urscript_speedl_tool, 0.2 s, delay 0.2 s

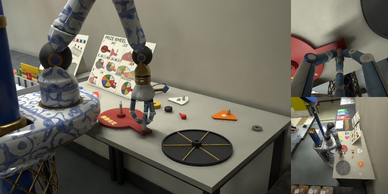R -17 519 1143, 0 100 -1, -24 -1 -97, 15, tips 0 -15 146, 14 8 146, -13 8 146. Base. Camera 576, -1 35 94, 100 2 0

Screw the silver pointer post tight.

speedl(in_tool([0.000, 0.000, 0.000, 0.00, -0.02, 2.14]), a=5)
rq_move(254)
set_thumb([0.000, 0.000, 0.000])
set_index([0.000, 0.000, 0.000])
set_middle([0.000, 0.000, 0.000])
set_base([0.000, 0.000, 0.00])
